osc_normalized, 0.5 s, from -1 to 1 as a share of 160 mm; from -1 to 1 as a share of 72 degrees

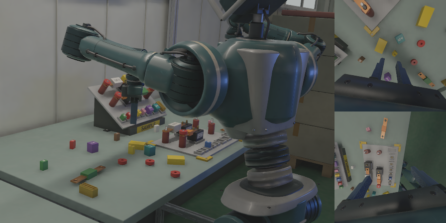R 348 -315 261, 0 0 -100, -85 -53 0, 110. L 438 68 118, 0 2 -100, -76 65 1, 32. Base. Camera -612 906 480, 71 -67 -24, -67 -74 7

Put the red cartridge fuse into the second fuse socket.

[0.000, 0.000, 0.000, 0.000, 0.000, 0.000, -1.00, 0.435, 0.491, -0.183, -0.003, -0.003, 0.520, 0.42, 0.000, 0.000, 0.000]
